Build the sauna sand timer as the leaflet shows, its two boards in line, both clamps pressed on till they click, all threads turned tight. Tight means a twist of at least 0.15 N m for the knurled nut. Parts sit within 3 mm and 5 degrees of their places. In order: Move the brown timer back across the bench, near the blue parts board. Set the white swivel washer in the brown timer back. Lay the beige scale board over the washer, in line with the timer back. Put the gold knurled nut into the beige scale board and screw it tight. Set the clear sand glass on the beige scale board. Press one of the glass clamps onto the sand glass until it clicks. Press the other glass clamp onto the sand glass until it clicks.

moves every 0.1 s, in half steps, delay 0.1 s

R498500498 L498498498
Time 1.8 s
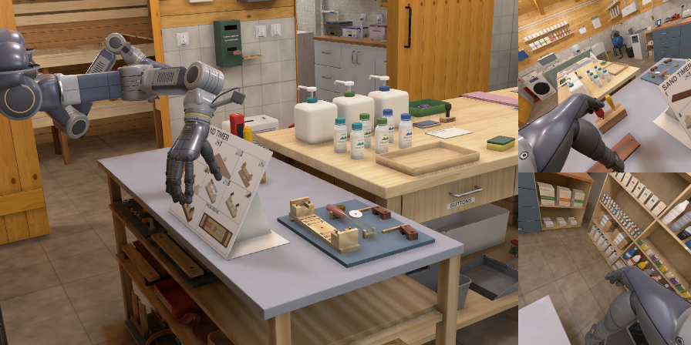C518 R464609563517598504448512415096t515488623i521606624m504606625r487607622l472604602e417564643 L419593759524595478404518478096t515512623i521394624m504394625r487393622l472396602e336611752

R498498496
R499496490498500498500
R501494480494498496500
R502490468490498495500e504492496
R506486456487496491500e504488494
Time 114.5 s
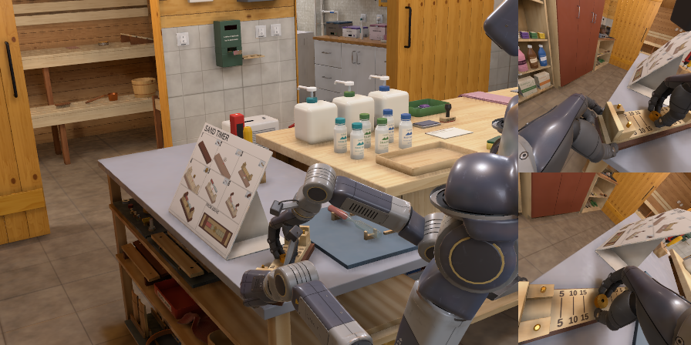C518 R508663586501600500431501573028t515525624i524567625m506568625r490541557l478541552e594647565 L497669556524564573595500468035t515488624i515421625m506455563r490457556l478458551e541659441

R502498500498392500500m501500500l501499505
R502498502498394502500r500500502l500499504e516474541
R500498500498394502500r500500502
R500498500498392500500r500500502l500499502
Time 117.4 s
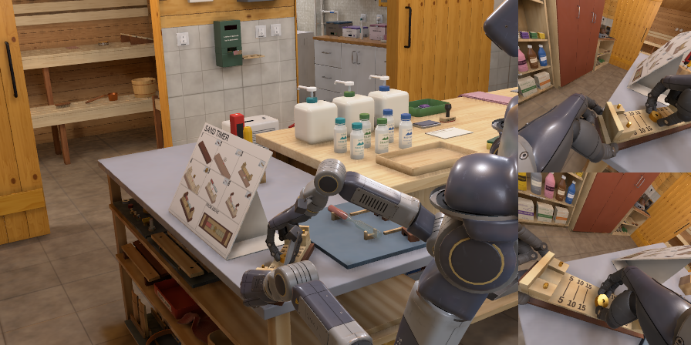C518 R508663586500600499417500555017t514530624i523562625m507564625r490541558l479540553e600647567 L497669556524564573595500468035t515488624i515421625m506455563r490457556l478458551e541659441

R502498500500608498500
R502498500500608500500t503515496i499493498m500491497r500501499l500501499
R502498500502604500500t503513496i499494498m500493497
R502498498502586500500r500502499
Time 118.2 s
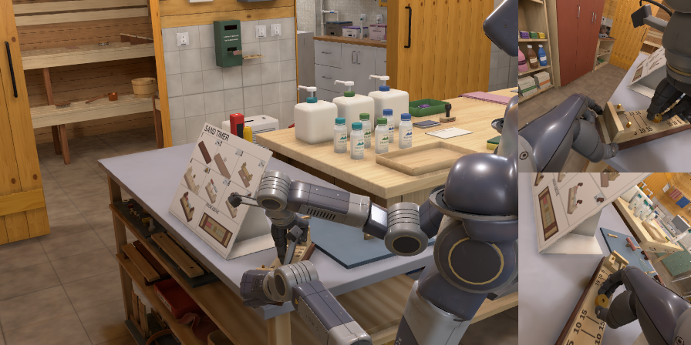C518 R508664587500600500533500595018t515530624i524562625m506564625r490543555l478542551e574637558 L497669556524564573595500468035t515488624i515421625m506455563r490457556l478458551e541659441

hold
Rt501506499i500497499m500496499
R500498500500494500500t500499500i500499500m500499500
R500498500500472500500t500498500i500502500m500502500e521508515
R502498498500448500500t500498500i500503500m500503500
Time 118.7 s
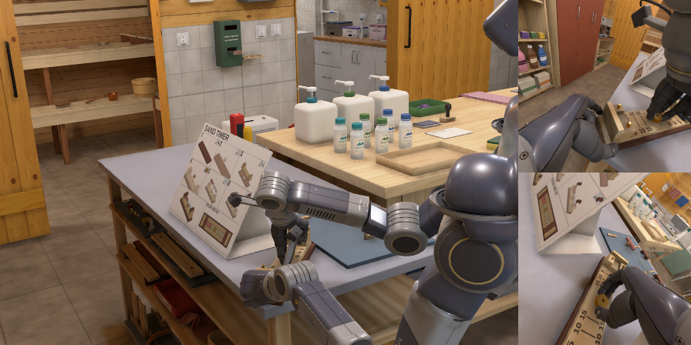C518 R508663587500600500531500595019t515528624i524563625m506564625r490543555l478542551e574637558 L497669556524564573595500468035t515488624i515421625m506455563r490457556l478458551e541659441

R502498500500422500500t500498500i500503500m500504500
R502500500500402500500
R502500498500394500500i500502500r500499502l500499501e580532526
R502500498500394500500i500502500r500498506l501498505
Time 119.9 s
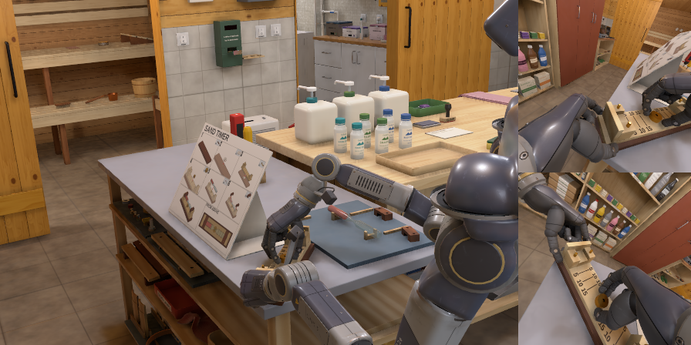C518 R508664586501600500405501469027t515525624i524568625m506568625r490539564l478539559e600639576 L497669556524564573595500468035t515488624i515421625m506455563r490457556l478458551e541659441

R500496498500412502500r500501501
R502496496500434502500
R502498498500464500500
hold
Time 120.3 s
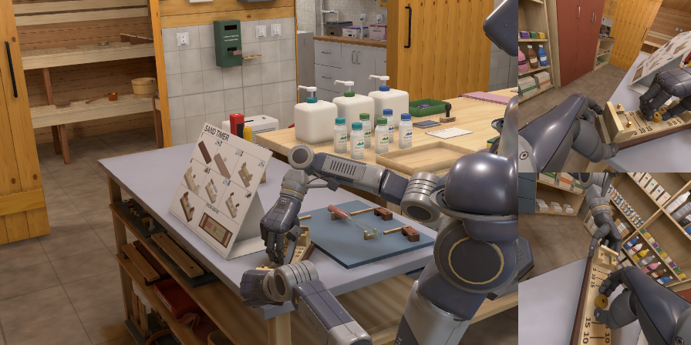C518 R508663586500600500444500417027t515525624i524568625m506568625r490540566l478539560e588627581 L497669556524564573595500468035t515488624i515421625m506455563r490457556l478458551e541659441

hold
R502498498500500500500
hold
R500498498t500504500i500496500m500495500
Rt500505500i500495500
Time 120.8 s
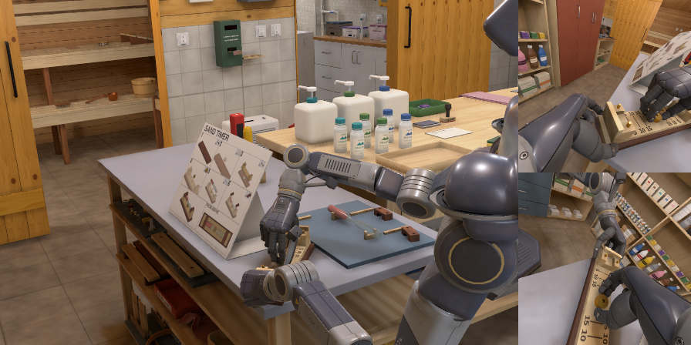C518 R508663586500600500448500415027t515525624i524568625m506568625r490540566l478539560e587625581 L497669556524564573595500468035t515488624i515421625m506455563r490457556l478458551e541659441

R500498498500502500500i500495500m500495500
R500498498500504500500t500499500i500495500m500494500
R502500498500504500500i500495500m500499500
R502500498502504500500t500502499i500499499m500498499
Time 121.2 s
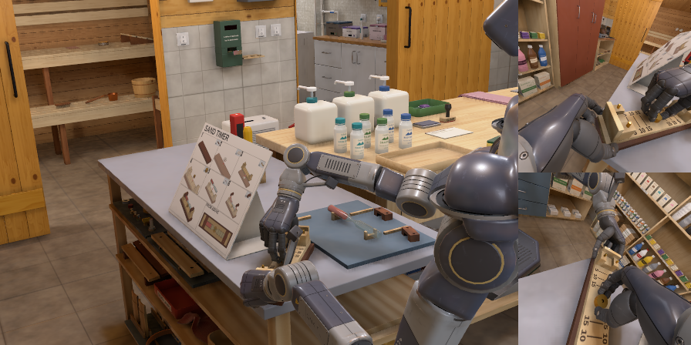C518 R508663587500600499447500415020t515527625i524563626m506563626r490540566l478539560e587625581 L497669556524564573595500468035t515488624i515421625m506455563r490457556l478458551e541659441

R502500500502508500500t501511498i499498499m500496498r500500499l500500499
R502500500500526500500t502518496i498495498m499492497r500500497l501500497
R502498498500552500500t501516496
R502498498500578500500i499493498r500500497l501501497e557552489
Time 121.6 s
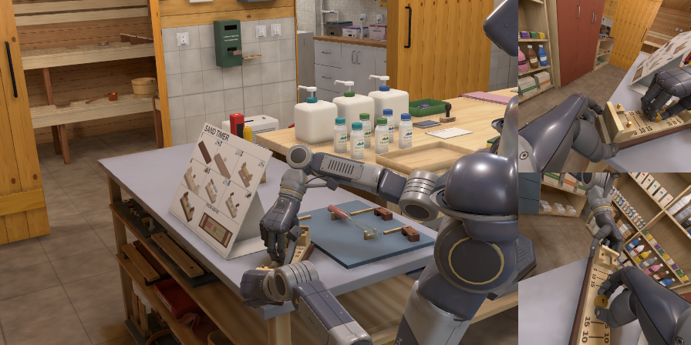C518 R508663587501600500438500421018t515529624i524562625m506563626r490540565l478539559e589628581 L497669556524564573595500468035t515488624i515421625m506455563r490457556l478458551e541659441

R500500498500596500500r500500497l501501497
R500500498500604500500t502515496i499492498m500492497
R500498498500606500500t502517495i498491497m500491496r500500497l500500498
R500500498500608500500t502519494i498490497m500490496r500500497l500500498
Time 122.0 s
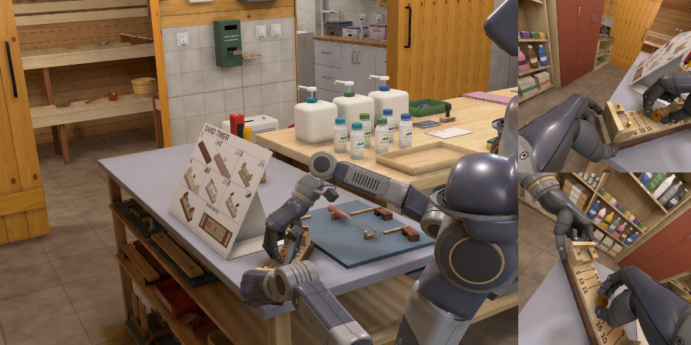C518 R508664587501600500402501478017t515530624i524562625m506562626r490540561l479540555e601640576 L497669556524564573595500468035t516488624i515421625m506455563r490457556l478458551e541659441

R500500498500608500500t502520494l500500498
R500498498500606500500r500501498l500501498
R500498498502606500500
R502500498502608498500e439486483 Lt499479497
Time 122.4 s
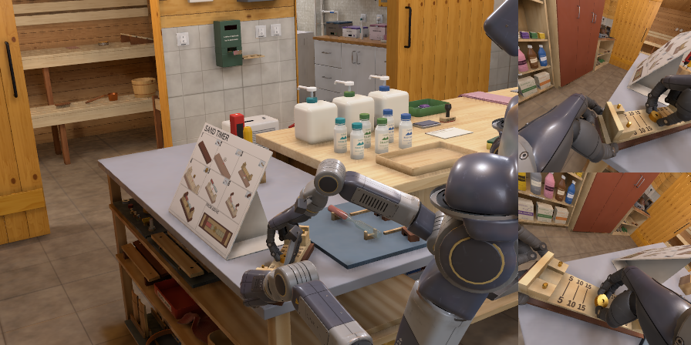C518 R508664587500600499417500555017t514530624i524561625m506562626r490540558l479540553e600647568 L497669556524564573595500468035t515488624i515421625m506455563r490457556l478458551e541659441

R500500500500608498500r499501499l500501499
R500498500500608498500
R502498498500604498500
R502498498502588498500t503520493r500502499
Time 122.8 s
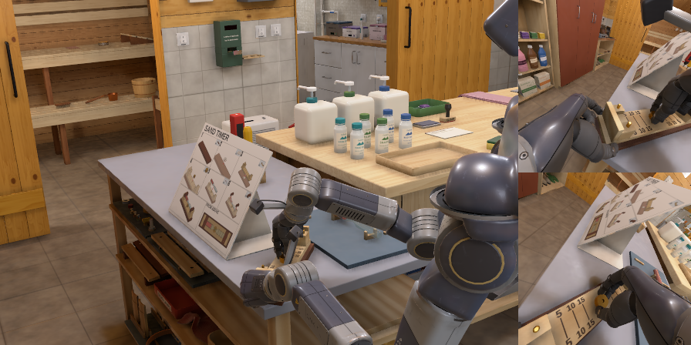C518 R508664587499600499484501599017t514530624i524561625m506562626r490541557l478542551e585642563 L497669556524564573595500468035t515488624i515421625m506455563r490457556l478458551e541659441

R502498498502564500500t503517495i498492497m500491496
R502498498500534500500t503515496m500492497
R502498498500512500500t503513496i499493498
hold
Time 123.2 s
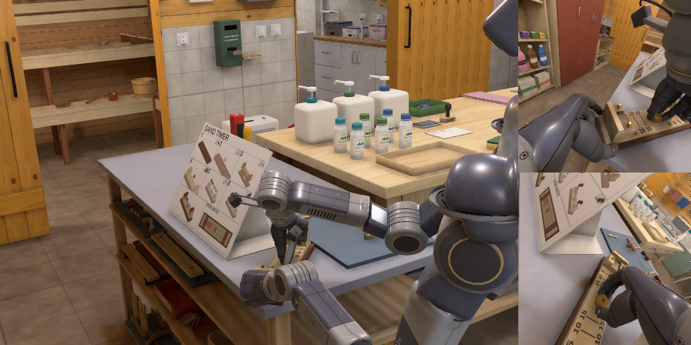C518 R508664587500600500532500595017t515530624i524562625m506562626r490543556l478542551e574636559 L497669556524564573595500468035t515488624i515421625m506455563r490457556l478458551e541659441

Rt502514496
Rt501510497i499494498m500494497
R502498500500498500500t500504499i499498499m500498499
R502498500500492500500t500499500i500501500m500501500
R500498498500472500500t500498500i500503500m500502500e519508515
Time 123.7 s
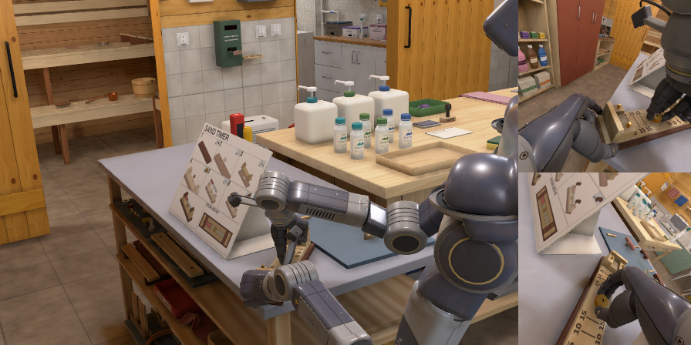C518 R508664587500600500533500594018t515529624i524562625m506562626r490543556l478542551e574636558 L497669556524564573595500468035t515488624i515421625m506455563r490457556l478458551e541659441

R502498500500450500500t500497500i500504500m500503500
R502498500498422500500t500496500i500504500m500504500
R502500500498402500500i500504500m500504500r500498503l501498502
R502500498500394500500t500499500r500497504l501497503e580532526
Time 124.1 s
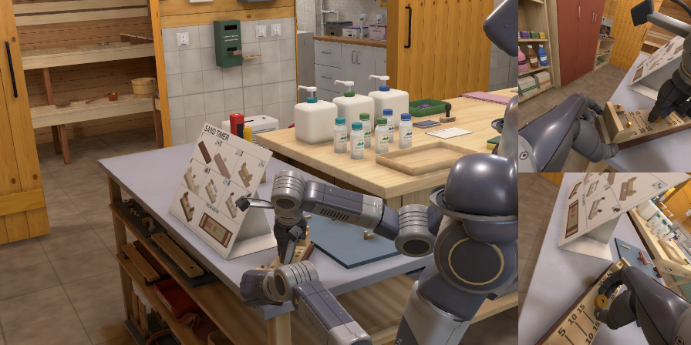C518 R508663587500600500496500600025t515526624i524566625m506566626r490543556l478542551e582641562 L497669556524564573595500468035t515488624i515421625m506455563r490457556l478458551e541659441

R502498498500392500500r500498506l501498506
R502498498500394500500t500501500l500499505
R502498498500394502500r500500502
R502500500500392500500r500500502l500500503e536486532
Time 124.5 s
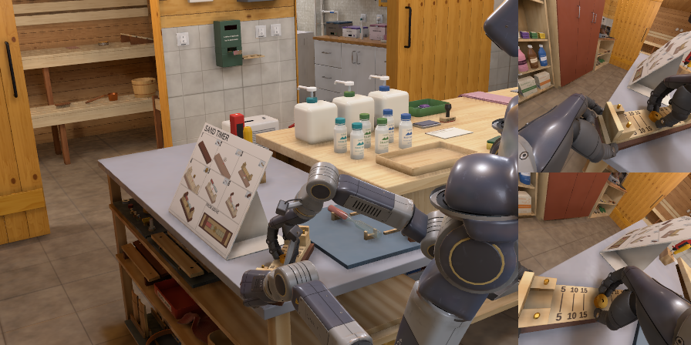C518 R508663586501600500424501565029t515525624i524568625m506569626r490541562l479539557e598646567 L497669556524564573595500468035t515488624i515421625m506455563r490457556l478458551e541659441

R500498502500392500500r500500502
R500498500498392500500r500500502
R502500500498392500500r500500502
R502498500498394500500r500500502
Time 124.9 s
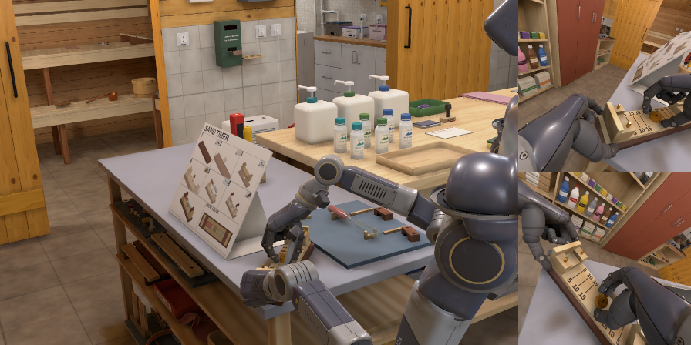C518 R508663586501600501401501489028t515525624i524568625m506569626r490541564l479539559e602641575 L497669556524564573595500468035t515488624i515421625m506455563r490457556l478458551e541659441

R500496498498396500500
R500496498498412500500
R502496498498434502500
R502498498500464502500
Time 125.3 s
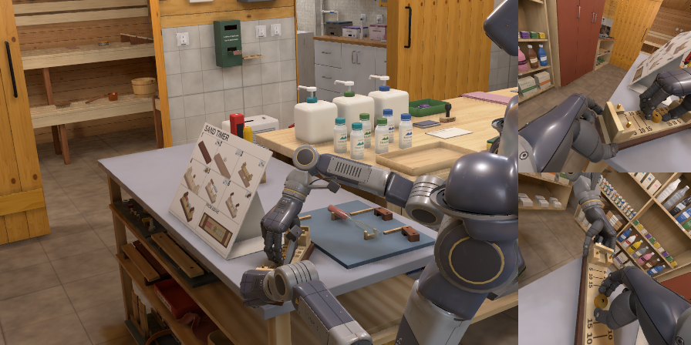C518 R508663587501600500435500424028t515525624i524568625m506569626r490540566l479539560e591628581 L497669556524564573595500468035t515488624i515421625m506455563r490457556l478458551e541659441

hold
hold
hold
Rt500505500i499495500m500494500
R500498498500502500500
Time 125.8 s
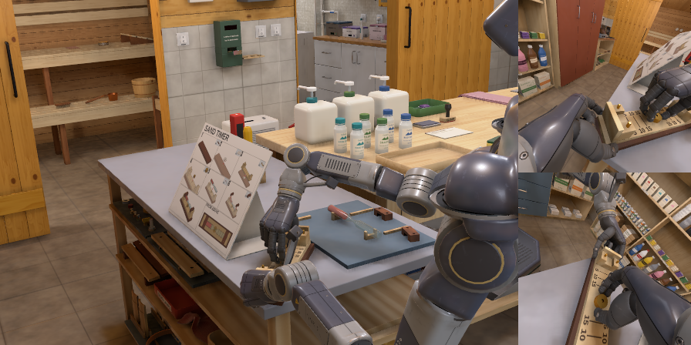C518 R508663587500600500448500415028t515525624i524568625m506569626r490540566l479539560e587625581 L497669556524564573595500468035t515488624i515421625m506455563r490457556l478458551e541659441

R502498498500504500500t500505500i500495500m500494500
R502498498500504500500t500500499i500495500m500494500
R502500498500504500500t500504499i500498500m500497499
R502500498500508500500t501512497i499495498m500494497r500500498l500500498
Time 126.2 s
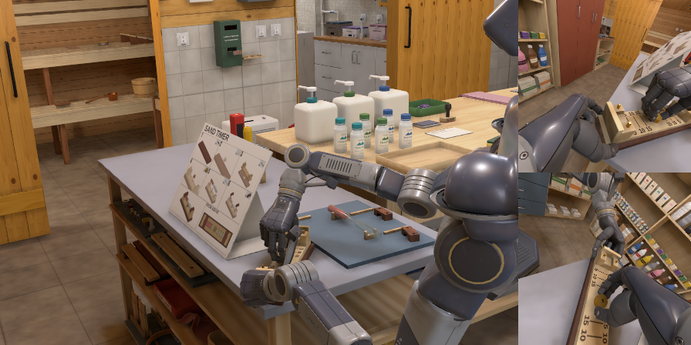C518 R508663587500600500446500416021t515527625i524564626m506563626r490540566l479539560e587625581 L497669556524564573595500468035t515488624i515421625m506455563r490457556l478458551e541659441

R502500500500526500500t502521494i499493497m500492495r500500497l501500497
R502500498500550500500t503522493i499491497m500491495e540534498
R502498498502578500500m499490496r500500497l501501497
R502498498502598500500i498491497r500500497
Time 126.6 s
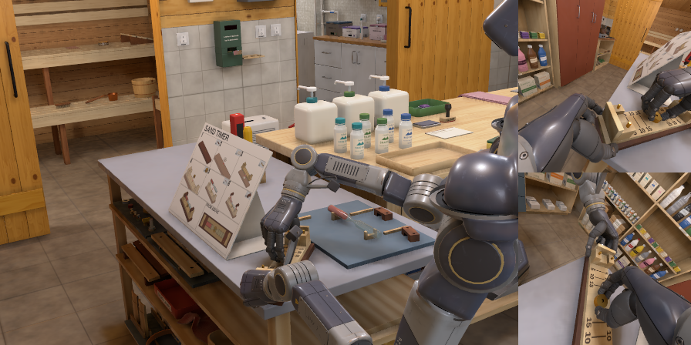C518 R508663587500600500430500429018t515529624i524562625m507563625r490540563l479539557e593630581 L497669556524564573595500468035t515488624i515421625m506455563r490457556l478458551e541659441

R500498498500606500500l500500498
R500498496498606500500i498490497r500500497l500500498
R500498498500606500500
R500498498500606500500r500501497l500501498
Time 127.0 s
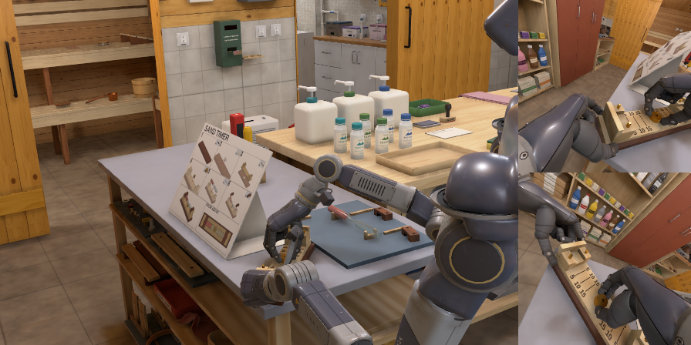C518 R508663587500600500400500498018t515530624i524563625m506562625r490540560l479540554e603642574 L497669556524564573595500468035t515488624i515421625m506455563r490457556l478458551e541658441

R498498498500608500500e471512476
R498498498500608500500
R500498498502606498500r499501498l500501498
R500498498502608498500
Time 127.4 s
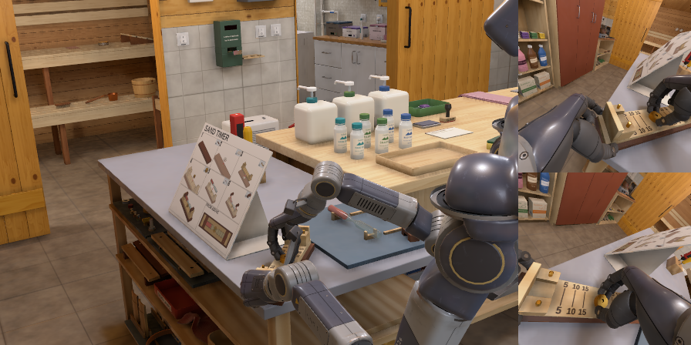C518 R508663587499600499430500571018t515529624i524562625m506562625r490541558l479540552e598646568 L497669556524564573595500468035t515488624i515421625m506455563r490457556l478458551e541659441

R500498498500608498500e415464481
R500498498500604498500
R500498498500588498500
R500498498500566498500
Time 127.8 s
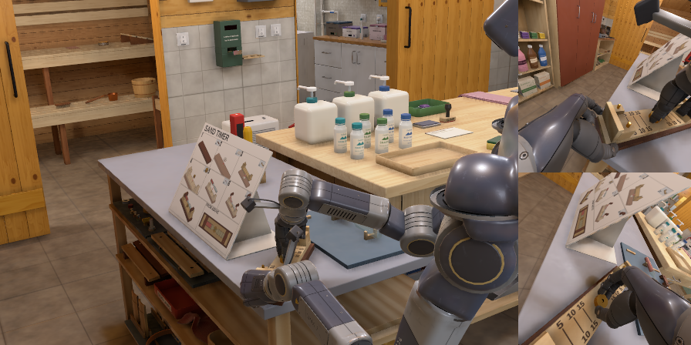C518 R508664587499600500503500600018t515529624i524562625m505562625r490542556l478541551e581640563 L497669556524564573595500468035t515488624i515421625m506455563r490457556l478458551e541659441

R502498498500536498500
hold
hold
Rt502515496i499493498m500493497r500501500
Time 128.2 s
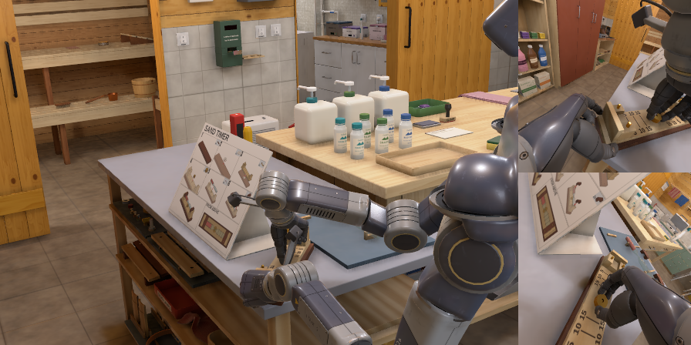C518 R508664587500600500533500594018t515529624i524563625m505562625r490542556l478541551e574636559 L497669556524564573595500468035t515488624i515421625m506455563r490457556l478458551e541659441

R502498498500494500500t501505499i499497499m500497499
R502498498500472500500t500499500i500501500m500501500r500499500
R502498500500448500500t500498500i500502500m500502500r500499500
R500498500500422500500t499497500i500503500m500504500e562530527
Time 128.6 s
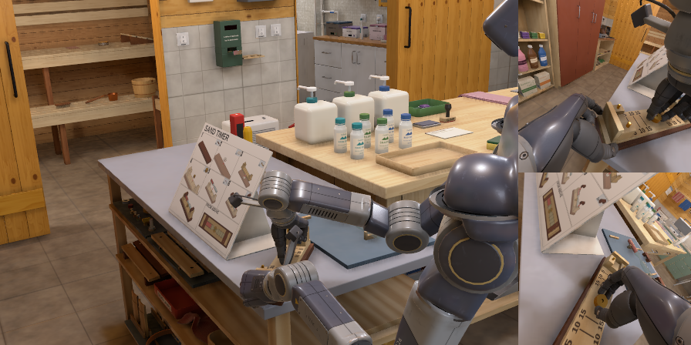C518 R508663587500600500524500597019t516528624i524564626m505563626r490542556l478541551e576637560 L497669556524564573595500468035t515488624i515421625m506455563r490457556l478458551e541659441

R502500498500402500500t499497500i500503500m500504500
R504500498500394500500i500503500
R502500498500394500500t500499500i500502500m500503500r500499502l500499501e575522524
R500500498500394500500r500499506l501498505
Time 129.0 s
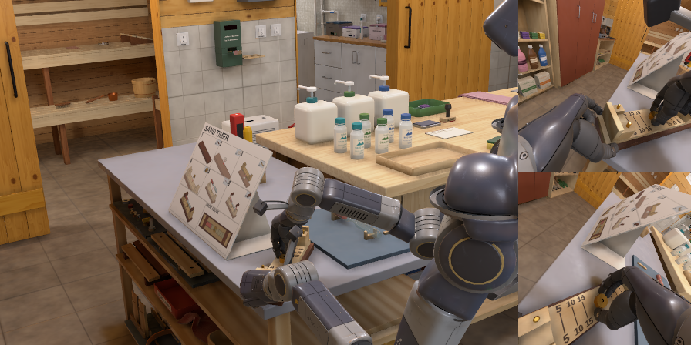C518 R508663587500600500457500590026t515525624i524567625m505567626r490541556l478541551e591645565 L497669556524564573595500468035t515488624i515421625m506455563r490457556l478458551e541659441

R502500500498392500500m501501500l500499504
R502498500498392500500l500499503
R502498500500392500500r500500502l500500502
R500498500500392502500r500500502
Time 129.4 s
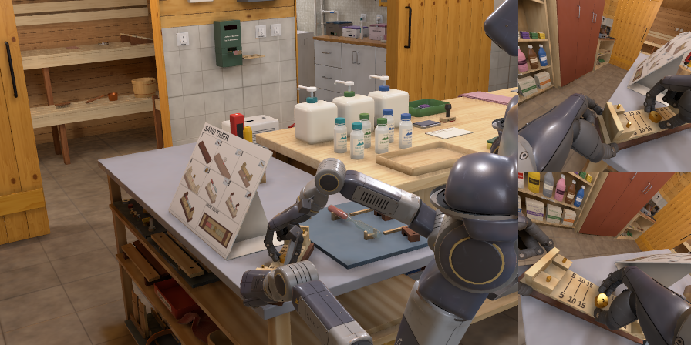C518 R508664586501600500405501530028t515525624i524568625m506569626r490540562l478540555e603645571 L497669556524564573595500468035t515488624i515421625m506455563r490457556l478458551e541659441

R500498500498394500500r500500502l501500502
R502498500498392500500r500500502
R502498498498396500500r500500502l500500502
R500496498498412500500r500500502l500500502
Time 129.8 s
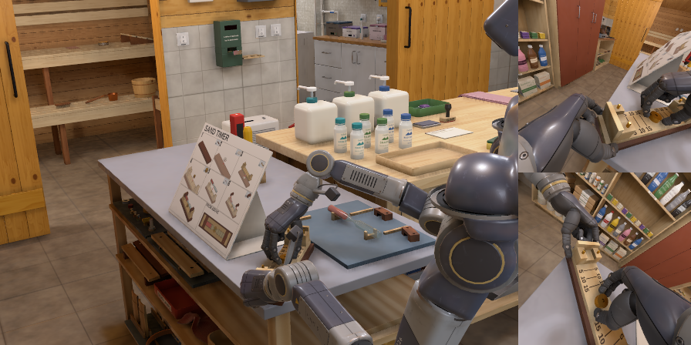C518 R508664587501600500413501450028t515525624i524568625m506568626r490540564l479539557e598635579 L497669556524564573595500468035t515488624i515421625m506455563r490457556l478458551e541659441

R500496498498434500500 Lt500478497
R500498498500464502500
R502498498
hold
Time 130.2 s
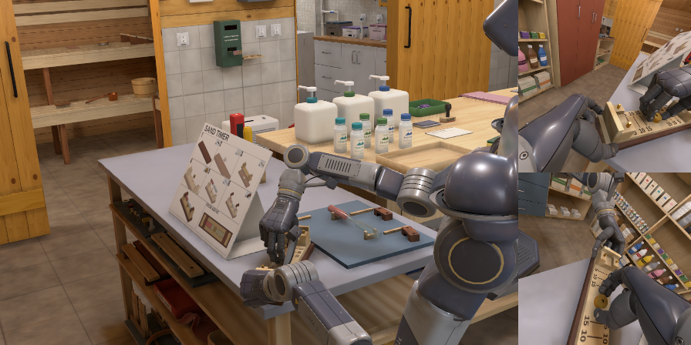C518 R508664586500600500448500415028t515525624i524568625m506568626r490540566l478539559e587625581 L497669556524564573595500468035t515488624i515421625m506455563r490457556l478458551e541659441

hold
hold
hold
R500500498500502500500t500505500i500495500m500494500
hold
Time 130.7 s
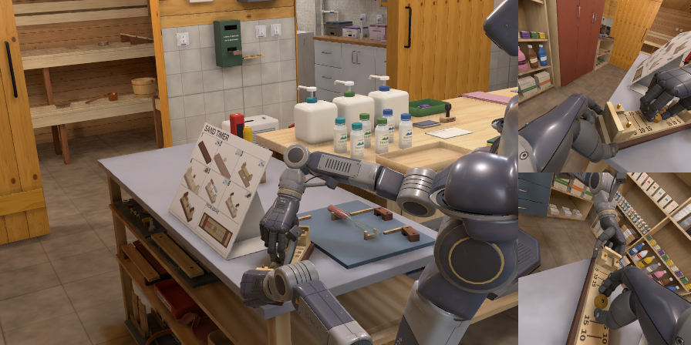C518 R508663587500600500448500415028t515525624i524568625m506568626r490540566l478539559e587625581 L497669556524564573595500468035t515488624i515421625m506455563r490457556l478458551e541659441

R502498498500502500500t500505500i500494500m500494500
R502498498500504500500t500500499i500494500m500499500
R502498498500504500500i500494500m500499499
R502498498500508500500t500505499i499498499m500496498e506498506
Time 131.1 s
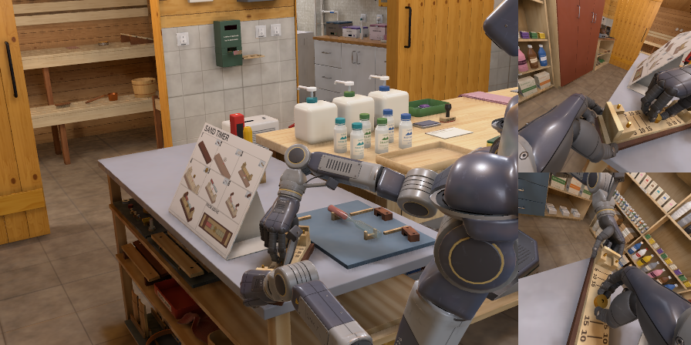C518 R508663586500600500446500416021t515527624i524562626m507564626r490540566l478539559e588625581 L497669556524564573595500468035t515488624i515421625m506455563r490457556l478458551e541659441

R502498500500528500500t501514497i499496498m500493497r500500498l501500498
R502500500502552500500t502517496i498495497m499492497r500500497
R500500498502576500500i499493498l501501497
R500500498500596500500m499492497r500500497
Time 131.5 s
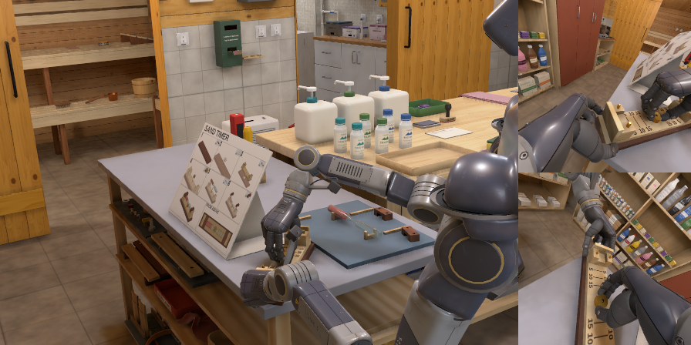C518 R508664587500600500424501435018t515530624i524562625m506563625r490540564l479539557e593630581 L497669556524564573595500468035t515488624i515421625m506455563r490457556l478458551e541659441

R500500498500606500500t502515496i499492498m500492497r500500497l501500498
R500500498500606500500t502517495i498491497m500491497l500500498
R500498498500606500500t502519494i498490496m500490496r500500497l500500498
R500498498500608500500t503520494l500500498
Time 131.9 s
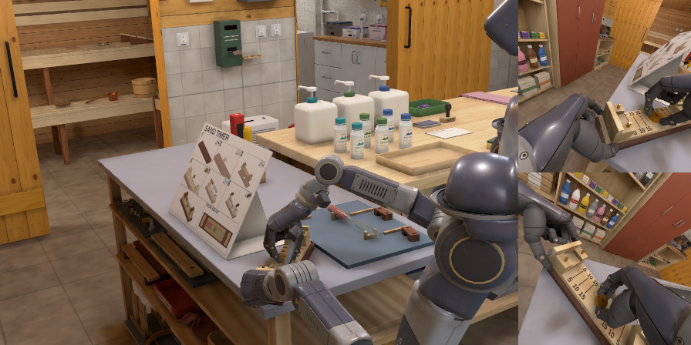C518 R508664587500600500400500508017t515530624i524561625m506562625r490540561l479540555e603642575 L497669556524564573595500468035t515488624i515421625m506455563r490457556l478458551e541658441

R500500498500608500500r500501497l500501498e471512476
R500498498500606500500i498491497l500501498
R500498498500606500500
R500498498502608498500r500501498l500501498
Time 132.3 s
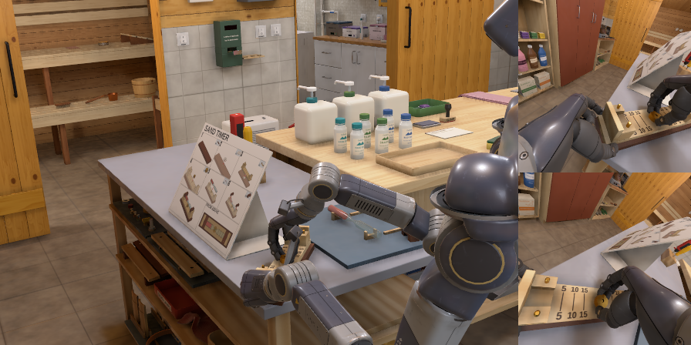C518 R508664587499600499437501578016t514530624i524561625m506562625r490541558l478541552e598645569 L497669556524564573595500468035t515488624i515421625m506455563r490457556l478458551e541659441

R500498498502608498500e413464479
R500498498500604498500
R500498500500588498500r499502499
R502498498500566498500
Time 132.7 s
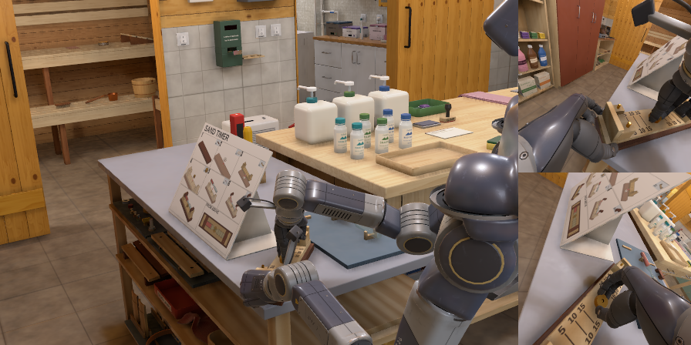C518 R508664587499600500511500599016t514530624i524561625m506562625r490542556l478542551e581639563 L497669556524564573595500468035t515488624i515421625m506455563r490457556l478458551e541659441

R502498498500536500500
R502498498
hold
R502498498500500498500
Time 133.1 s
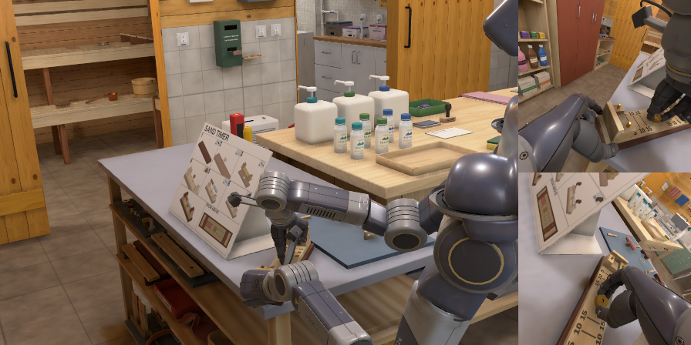C518 R508664587499600500533500594016t514530624i524561625m506562625r490543556l478542550e574636560 L497669556524564573595500468035t515488624i515421625m506455563r490457556l478458551e541659441

Rt505519494i497490497
hold
Rt504515495i498492497m500492497
Rt501505499i500497499m500497499
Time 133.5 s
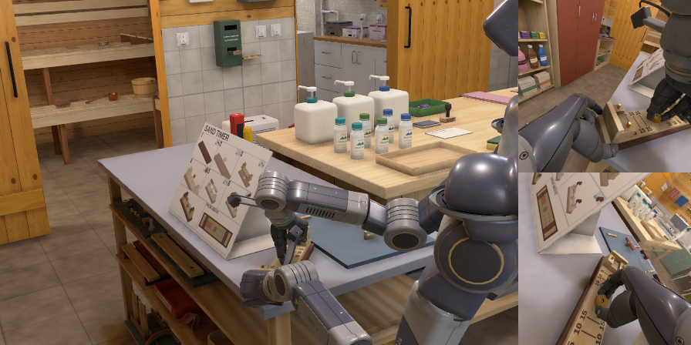C518 R508664587500600500533500594017t515530624i523562625m506562625r490543556l478542550e574635560 L497669556524564573595500468035t515488624i515421625m506455563r490457556l478458551e541659441

R502498500500494500500t499499500i501500500m500501500
R502498500500474500500t499498500i501502500m500502500
R502500498500450500500t499497500i500503500m500503500
R502500500500426500500t499497500i500504500m500504500e560530527
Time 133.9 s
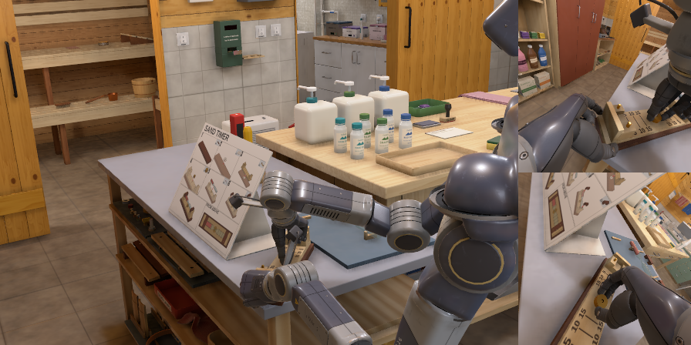C518 R508664587500600500519500598021t514527624i525563626m506564626r490543556l478542550e576637561 L497669556524564573595500468035t515488624i515421625m506455563r490457556l478458551e541659441

R502500500500408500500t500497500i500503500
R502500498498400500500t500499500i500503500m500503500r500499502l500499501
R502500498498398500500t501500500r501496504l501498505e575522524
R502498498500398502500i499501500r500499505l500499504
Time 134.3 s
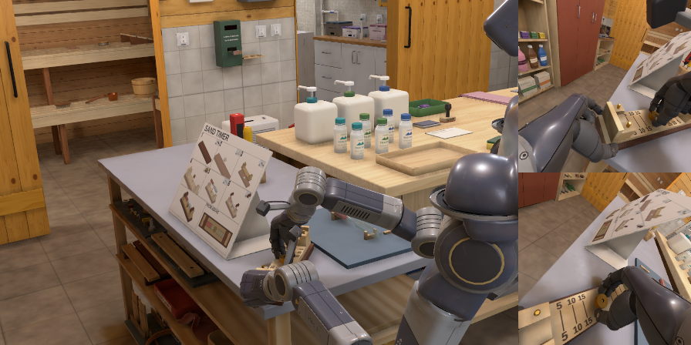C518 R508664586501600499451501587028t514525624i525567625m506568626r490543557l478541551e590644566 L497669556524564573595500468035t515488624i515421625m506455563r490457556l478458551e541659441

R502498498500398502500i499501500r500499503l501498504
R502500500500396500500r500501505l501499504
R502500502500398500500l501499504
R500498502498398500500l500500503
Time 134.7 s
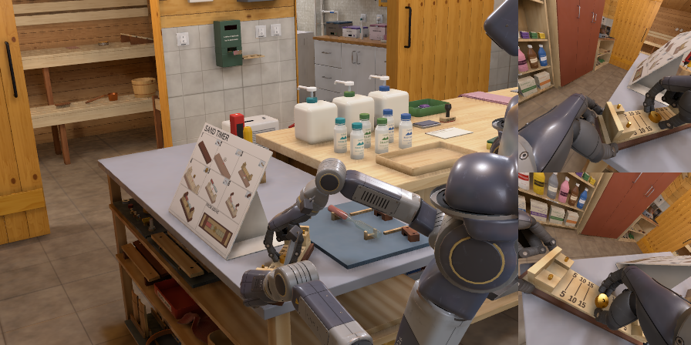C518 R508664586501600500404501527028t515525624i524568626m506569626r490541563l479539557e603645571 L497669556524564573595500468035t515488624i515421625m506455563r490457556l478458551e541659441

R500498500498400500500r500500502e488456541
R502498498498416500500l500500501
R502498500498438502500r500499501
R500498498500466502500r500499501
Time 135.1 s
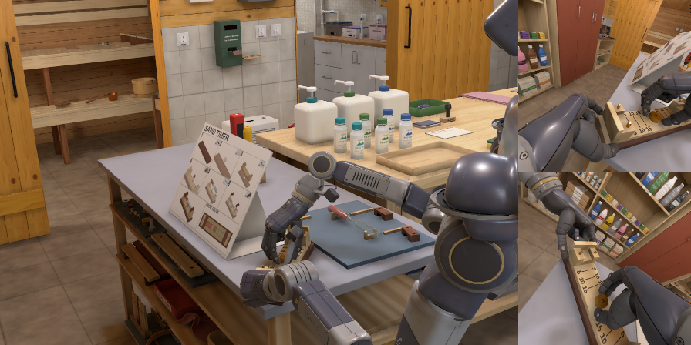C518 R508664586500600500408500461028t515525624i524568626m506569626r490541565l478539559e601637579 L497669556524564573595500468035t515488624i515421625m506455563r490457556l478458551e541659441

R500498498500490500500
R502498498
hold
Rt500504500i500495500m500495500
Rt500505500
